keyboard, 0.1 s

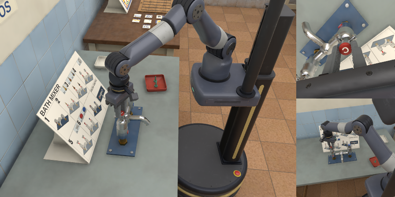R -90 721 732, 0 100 0, -54 0 -84, 24. Base. Camera 1732, 1 66 75, 100 -2 0

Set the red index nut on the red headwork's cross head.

> e12 x24
